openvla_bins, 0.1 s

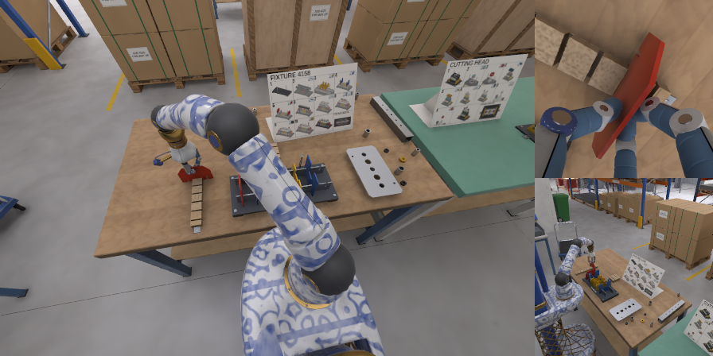R -297 -36 781, 0 55 83, -17 -82 54, 0, tips 0 -9 147, 6 5 145, -4 5 145. Base. Camera 714, 0 -55 -83

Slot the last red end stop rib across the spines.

128 124 122 128 128 128 55 128 128 128 128 128 128 128 128 128 128 128 128
